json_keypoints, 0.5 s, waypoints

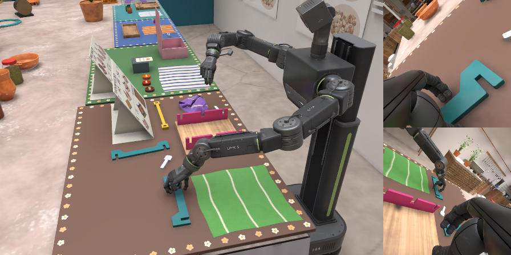R 471 -188 231, 9 15 -98, 56 81 18, 26, tips 13 20 105, 20 59 105, 5 58 106, -9 34 56, -18 33 50. L 719 262 12, 0 0 -100, -100 2 0, 44, tips 12 -11 105, 20 -68 105, 5 -67 105, -8 -33 55, -18 -32 50. Base. Camera 855 1186 851, -18 -83 -52, -98 22 -2
{"right": {"points": [459.6, -206.0, 348.7, 457.9, -206.7, 226.5, 484.0, -169.1, 234.8], "thumb": [12.9, 19.6, 104.6], "index": [19.9, 59.0, 105.0], "middle": [4.9, 58.2, 105.5], "ring": [-8.7, 34.1, 55.6], "little": [-18.2, 32.5, 50.1]}, "left": {"points": [719.6, 262.0, 132.1, 687.6, 262.6, 12.1, 751.4, 261.3, 12.1], "thumb": [12.3, -11.1, 104.5], "index": [19.7, -67.7, 105.2], "middle": [5.3, -67.2, 105.0], "ring": [-8.0, -33.4, 55.0], "little": [-18.2, -32.3, 50.2]}, "base": [0.0, 0.0, 0.000]}

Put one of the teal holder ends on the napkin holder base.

{"right": {"points": [459.7, -206.1, 348.7, 458.0, -206.8, 226.5, 484.2, -169.2, 234.8], "thumb": [12.6, 19.3, 104.6], "index": [19.9, 59.1, 105.0], "middle": [4.8, 57.8, 105.5], "ring": [-8.8, 34.2, 55.6], "little": [-17.9, 32.5, 50.2]}, "left": {"points": [719.6, 262.0, 131.9, 694.6, 262.4, 11.9, 744.6, 261.4, 11.9], "thumb": [12.5, -18.8, 104.6], "index": [19.7, -59.7, 105.2], "middle": [5.3, -59.6, 105.2], "ring": [-8.0, -33.4, 54.9], "little": [-18.1, -32.2, 50.2]}, "base": [0.1, -0.1, 0.000]}
